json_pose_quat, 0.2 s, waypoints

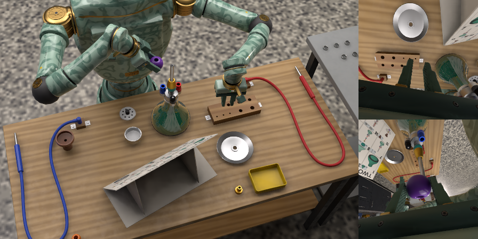R 336 51 422, 1 61 -79, -100 1 0, 49. L 462 304 252, 0 0 -100, -18 -98 0, 22. Base. Camera 1387 -223 1719, -51 19 -84, 30 95 3
{"right": {"position": [0.336, 0.051, 0.422], "rotation": [0.230, -0.667, 0.672, 0.225], "gripper": 0.049}, "left": {"position": [0.462, 0.304, 0.252], "rotation": [0.001, -0.996, 0.089, 0.000], "gripper": 0.022}, "base": [0.000, 0.000, 0.000]}

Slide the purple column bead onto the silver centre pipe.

{"right": {"position": [0.329, 0.071, 0.420], "rotation": [0.227, -0.687, 0.650, 0.234], "gripper": 0.044}, "left": {"position": [0.461, 0.304, 0.252], "rotation": [0.004, -0.996, 0.089, -0.004]}}
